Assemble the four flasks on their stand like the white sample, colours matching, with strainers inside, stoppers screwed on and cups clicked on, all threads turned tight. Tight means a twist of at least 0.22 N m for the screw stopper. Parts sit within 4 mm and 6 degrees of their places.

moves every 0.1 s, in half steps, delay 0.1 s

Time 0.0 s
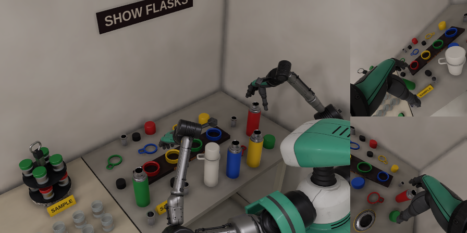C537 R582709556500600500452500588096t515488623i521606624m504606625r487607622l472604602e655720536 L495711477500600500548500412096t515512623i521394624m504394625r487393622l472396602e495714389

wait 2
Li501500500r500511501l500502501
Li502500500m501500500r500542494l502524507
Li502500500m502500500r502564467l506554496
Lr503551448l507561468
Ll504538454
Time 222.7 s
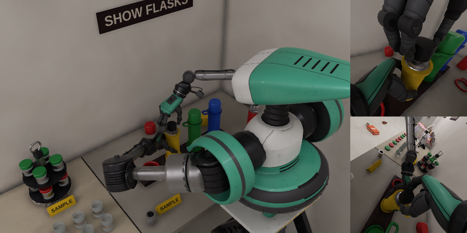C537 R488723537500600500429500429050t515514624i524579626m506579625r490540566l479539560e585675544 L489756536568570521530500405052t515488624i524422625m506420625r490457556l478458551e452684428

R499500498500390500500t500505500i500495500m500495500
R499498498502396501500t500504500i500494500m500495500
R501500496500426500500t500504500i500494500m500495500
Rt500504500i500494500m500495500
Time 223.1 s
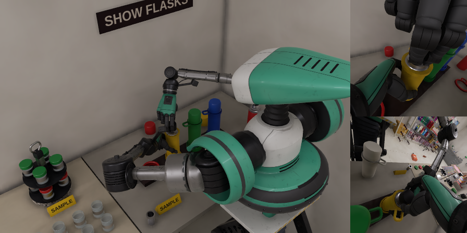C537 R488724536499600499487499401039t515518625i524573626m506573625r490540566l479539560e568674535 L488756536568570521530500405052t515488624i524422625m506420625r490457556l478458551e452684428

Rt500499500i500494500m500498500
R501500502502500499500t499502500i500498500
Rt500511498i499495498m500495498r500500498l500501498
R500500500502502501500t501520496i499493498m500492497r500500497l501500497
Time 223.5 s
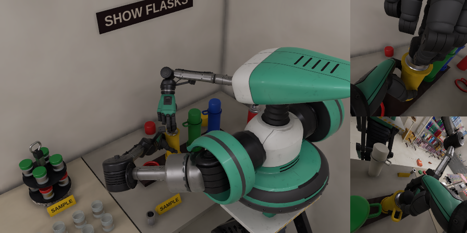C537 R489724536500600499494499400037t516518625i524569626m506571626r490540566l479539560e563673532 L488756536568570522531500405052t515488624i524422625m506420625r490457556l478458551e452684428

R498500499502532501500t501518496l501500497
R499500502500572500500i499491498m500491497r500500497l501501497e587510555
R501500502500602500500t501519496i498490498m500490497r500500497l501500497
R503500503500612500500t502521495i498489497m500489496l500500498
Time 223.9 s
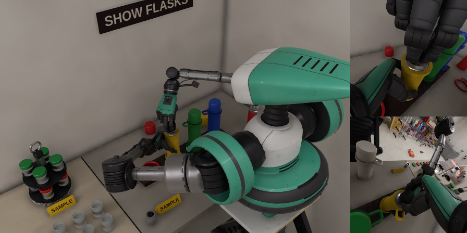C537 R488724536500600500462500407034t515521624i525569625m506571625r490540563l479540556e571674537 L488755536568570521530500405052t515488624i524422625m506420625r490457556l478458551e452684428

R502500501500610500500t502523494i498488497m499488496r500500497l500500498e599488540
R498498499499606502500l500500498
R498498499499600502500r500501497l500501498
R500498500499594502500l500501498
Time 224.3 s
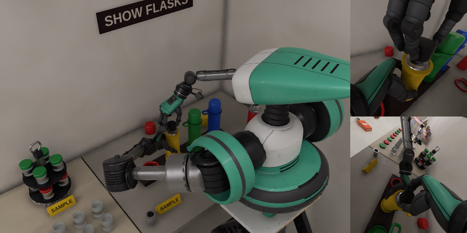C537 R488724536500600500408500460034t515521624i524569625m506571625r490540559l479540553e591672546 L488756536568570521530499405052t515488624i524422625m506420625r490457556l478458551e452684428

R500498500500590500500
R500498500500590500500r500501498l500501499
R500498500500592500500
R499500502500598500500
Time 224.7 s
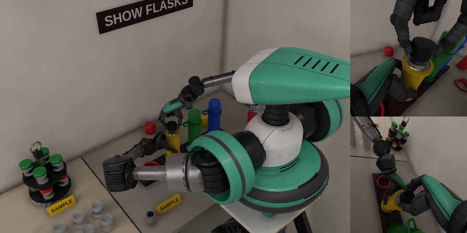C537 R488724537500600500403500523034t515521624i524569625m506571625r490541557l478541552e596666547 L489756536568570521530499405052t515488624i524422625m506420625r490457556l478458551e452684428

R498500501500606500500r500501499l500501499
R499498502500612500500
R500498500501614498500
R500498500501616498500e407506460
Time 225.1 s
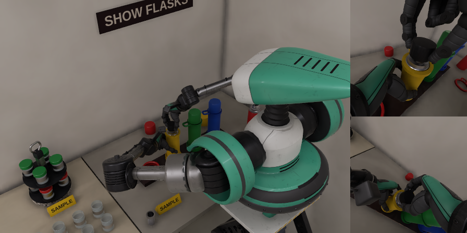C537 R488724537499600500454500589034t515521624i524569625m506570625r490542556l478542551e581667543 L489756536568570521530499405052t515488624i524422625m506420625r490457556l478458551e452684428

R501498498501614498500
R501498498501594498500
R501498496501550498500
R502498499501516498500
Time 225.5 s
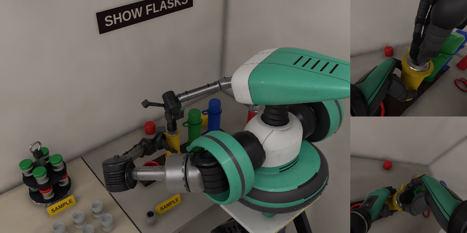C537 R488724537499600500514500599034t515521624i524568625m506570625r490542556l478542551e568670536 L489756536568570521530499405052t515488624i524422625m506420625r490457556l478458551e452684428

hold
R502498501500500500500
R501498498500498500500t501513497i499493498m500494498
R499498498500496500500t500501500i500499500m500499500
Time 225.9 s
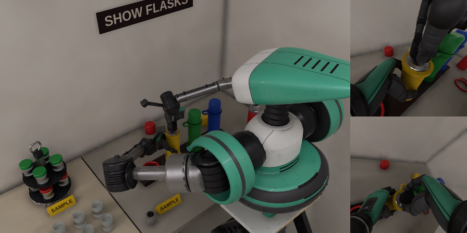C537 R489724537500600501516500599034t515521624i524569625m506570625r490542556l478542551e566670535 L489756536568570521530500405052t515488624i524422625m506420625r490457556l478458551e452684428

R500498500500496500500t500499500i500501500m500501500
R500498500500496500500t500499500i500502500m500502500
R500500500500476500500t500499500i500502500m500502500
R500500500500434500500t500498500i500503500m500503500e551484533
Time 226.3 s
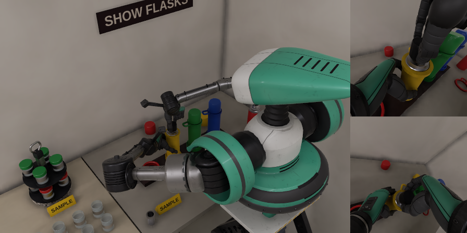C537 R488724537500600501512499599038t516518624i525571626m506572625r490542556l478542551e567670535 L489756536568570521530500405052t515488624i524422625m506420625r490457556l478458551e452684428

R500500500498402499500t499493500i500509500m500507500r500498502l500499501
R502498499498388501500t499493500i499509500m500507500r500498506l501497503e593480546
R501500498499386502500t499496500r500499505l500498504
R501500498499386502500t500500499m501502500r500500504l501499506
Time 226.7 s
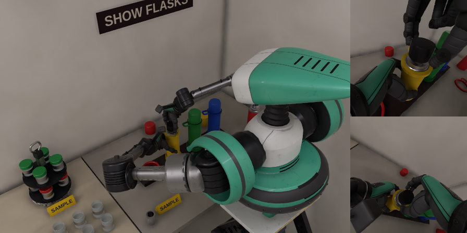C537 R488724537500600500438500579053t515511625i524580626m506580625r490540561l478540553e585666544 L489756536568570522530500405052t515488624i524422625m506420625r490457556l478458551e452684428

R499498498499390502500t500501500r500500502
R499498498499398502500t500501500r500500502l501500504e551490512
R498498499499404502500r500500502
R498496501499410502500r500500502
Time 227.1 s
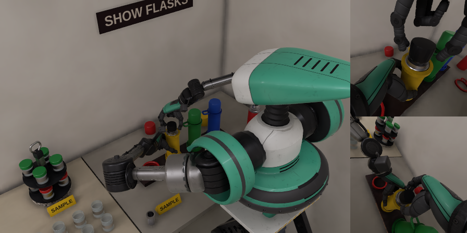C537 R488724536500600501403500525053t515512624i524580626m507580625r490540563l479540558e594666547 L488756536568570521530500405052t515488624i524422625m506420625r490457556l478458551e452684428

R498500499498412501500r500500502
R498500499498410501500r500500502
R498500499498406501500
R499498498500402500500t500503500i500497500m500497500l500499501
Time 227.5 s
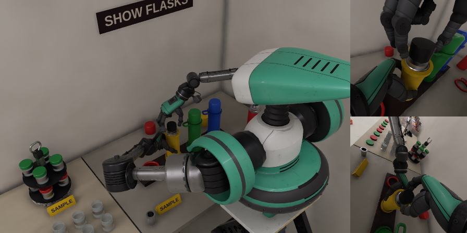C537 R488724537500600500408500462052t515513624i524580626m507580625r490540565l479540559e594669547 L489756536568570521530500405052t515488624i524422625m506420625r490457556l478458551e452684428

R501498498500396500500t500505500i500495500m500495500
R501500498500390500500t500505500i500495500
R499500498499390502500t500505500i500495500m500495500
R499500498499400502500t500504500i500494500m500495500
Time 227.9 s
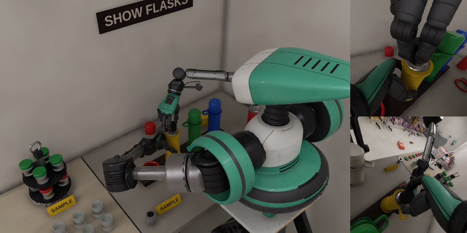C537 R488724536500600499467499405042t515518624i524575626m507575625r490540566l479539560e572675538 L488756536568570521530500405052t515488624i524422625m506420625r490457556l478458551e452684428

R501498498502438501500t500504500i500494500m500495500
Rt500504500i500494500m500495500
Rt500499500i500494500m500501500
R501500502t500508499i499496499m500497499r500500499l500501499
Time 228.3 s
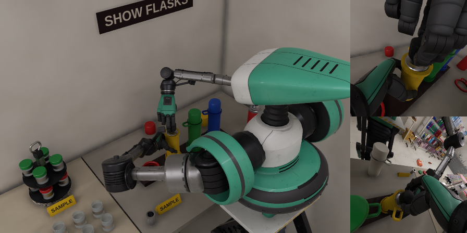C537 R488724536499600499494499400036t515519625i524570626m507571626r490540566l479539560e563673532 L488755536568570522530500405052t515488624i524422625m506420625r490457556l478458551e452684428

Rt501518496i499493497m500493497r500500497l501500497
R498500499501508498500t501522495i499492497m499491497e509494505
R498500499501544498500t501516496i499492498m499493498r500500497l501500497e551502535
R499500502500584500500r500500497l501500497
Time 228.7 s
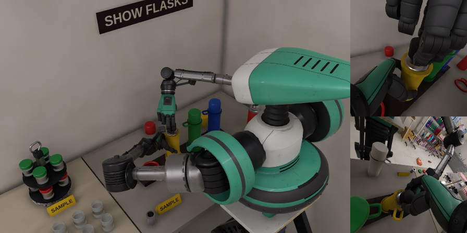C537 R488724536500600500482500402034t515521624i524570625m506571625r490540563l479539557e567673535 L488755536568570522530500405052t515488624i524422625m506420625r490457556l478458551e452684428

R503500503500606500500t502517496i499491498m500491497
R503500503500612500500t502520496i499489498m500490497r500500497l500500498e613498550
R500500500499608502500t502522495m500489497r500500497l500500498
R498498499499604502500l500500498
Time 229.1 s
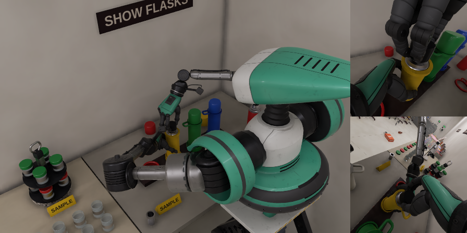C537 R489724537501600500425501434034t515521624i524569625m506571625r491540560l479539554e584674543 L489756536568570521530499405052t515488624i524422625m506420625r490457556l478458551e452684428

R498498499499596502500i498489497r499501498l500501498e552462516
R500500500499590502500
R500500500500586500500e514476504
R500500500500590500500r500501499l500501499
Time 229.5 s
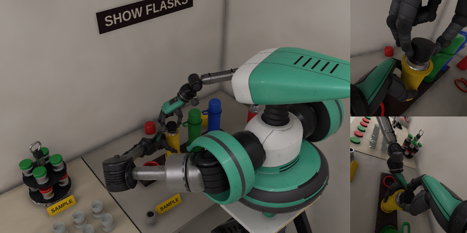C537 R488724537499600500400499495034t515521624i524569625m506571625r490541558l479540552e596667547 L489756536568570521530499405052t515488624i524422625m506420625r490457556l478458551e452684428

R500500500500594500500
R500500500500600500500
R498500501501606498500r500501499l500501499e440496486
R498500501501612498500
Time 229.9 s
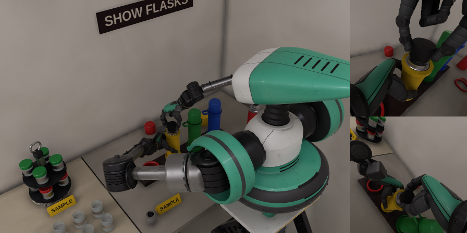C537 R488724537499600500419499559034t515521624i524569625m506571625r490541557l478541551e592666546 L489756536568570521530499405052t515488624i524422625m506420625r490457556l478458551e452684428

R500500500500614500500
R500500500500616500500e408512458
R500500500501614498500
R502498499501586498500
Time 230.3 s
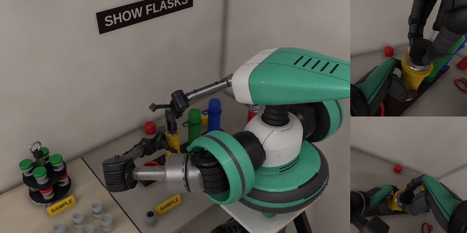C537 R488724537499600500488500599034t515521624i524569625m506571625r490542556l478542551e575668540 L489756536568570521530499405052t515488624i524422625m506420625r490457556l478458551e452684428

R503498497501542498500
hold
hold
Rt502521495r500501500
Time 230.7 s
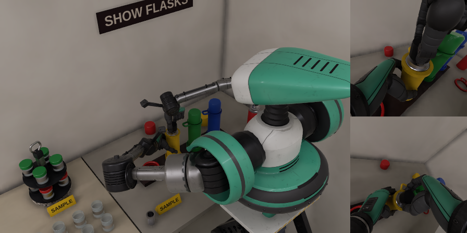C537 R489724537500600501516500599034t515521624i524569625m506571625r490542556l478542551e566670535 L489756536568570521530500405052t515488624i524422625m506420625r490457556l478458551e452684428

R498498499500498500500t501510498i499495499m500495499
R498498499500496500500t499500500i500501500m500500501r500499500
R500498500500494500500t500499500m500501500r500499500
R502500501500488500500t500499500i500502500m500502500
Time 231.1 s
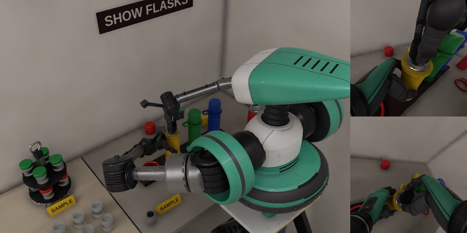C537 R488724537500600501514499599036t515519625i524570625m506572626r490542556l478542551e566670535 L489756536568570521530500405052t515488624i524422625m506420625r490457556l478458551e452684428

R500500500500452500500t500499500i500502500m500502500e537486525
R498500499498412499500t499497500i500503500m500503500
R500500500498392499500t499492500i500509500m500508500r500498502l500499501
R502498499499386502500r500499506l501498505e591490539
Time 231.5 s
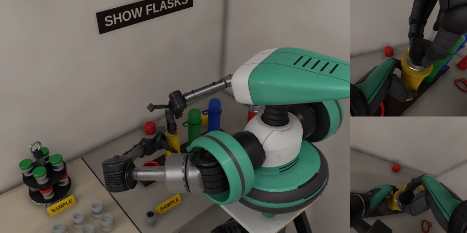C537 R488724537500600500463500593045t515515625i524575626m506576626r490541556l478541551e578667542 L488756536568570521530500405052t515488624i524422625m506420625r490457556l478458551e452684428

R501498498499386502500t500497500r500499505l500499504
R501498498499386502500t500506500i500496500m500496500r500500508l501499507e579492524
R501502498499394502500
R500500500499402502500t500506500i500495500m500495500e541490509
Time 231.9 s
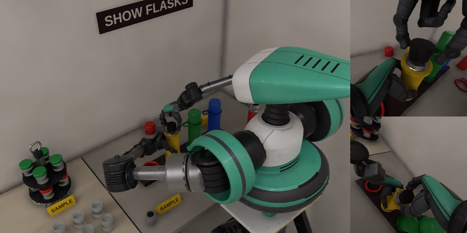C537 R488724537501600501412500547048t515515625i524578626m506578626r491540564l479540557e591666546 L489756536568570522530500405052t515488624i524422625m506420625r490457556l478458551e452684428

R498496499498408501500t500505500i500494500m500495500
R498496501498412501500t500505500i500495500m500495500
R498500499498420501500t500505500i500494500m500494500
R499498498499450504500t500500499i500500499m500494500
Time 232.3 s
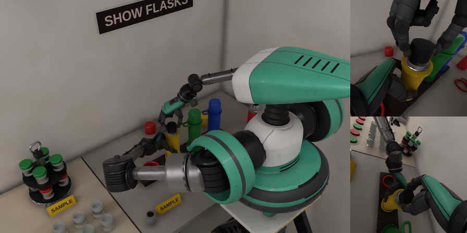C537 R488724537501600500401501484037t515520625i524573626m506572626r490540566l479539559e595666547 L489756536568570521530500405052t515488624i524422625m506420625r490457556l478458551e452684428

Rt500505499i499497499m500498499
R500500500500498500500t501515497i499493499m500495498r500500498l500500499 Lt503465492m499518496
Rt502523495i499489498m500492497r500500497l500500497
Rt501518496i499491498m500493497
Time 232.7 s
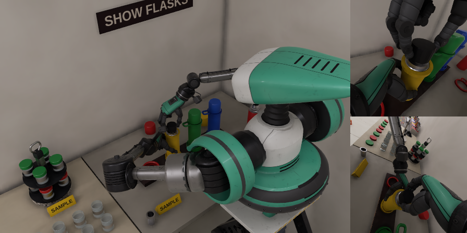C537 R488724537500600500405500470035t515521624i524572626m506571626r490540565l479539559e594669547 L488755536568570522530500405052t515488624i524422625m506420625r490457556l478458551e452684428

R501500498500506500500r500500497
R500500500500532500500i499491498r500500497l501501498
R500498500500562500500m500492497l501501498e507460504
R501500498500578500500t503519496i499490498m500491497r499500497l500501498
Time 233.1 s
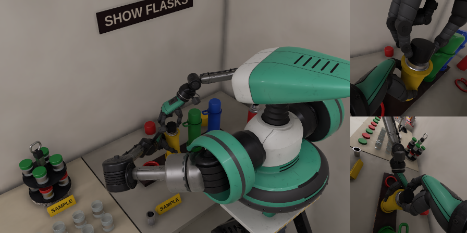C537 R488724537500600500400500492034t514522624i524571625m507571625r491540561l479540555e595665547 L488756536568570522530500405052t515488624i524422625m506421625r490457556l478458551e452684428

R501500498500584500500t503521495i498489498m499490497l500500498e490462497
R498500499500590500500t504523494i498488497m499489496r500500497l500500498
R498500499501598498500r500501497l500501498
R500502500501608498500l500501498e436500485
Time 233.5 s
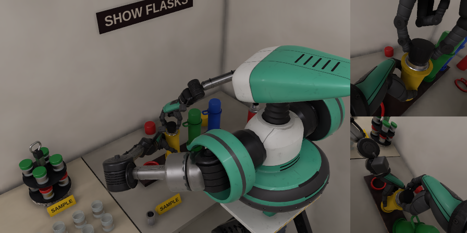C537 R488724537499600500410500544034t514522624i524571625m506570625r490540558l479541553e593660547 L488755536568570522530500405052t515488624i524422625m506420625r490457556l478458551e452683428

R500500500500614500500m500490497
R500500500502616501500
R498498499501614498500r500502499e406510456
R498500499501612498500
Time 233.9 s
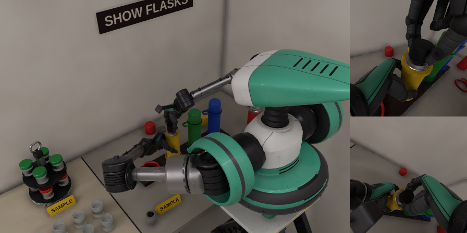C537 R488724537498600500469499595034t515521624i524571625m506570625r490541557l478541551e579662542 L488756536568570522530500405052t516488624i524422625m506420625r490457556l478458551e451684428

R501498496501582498500
R504500495501540498500
hold
hold
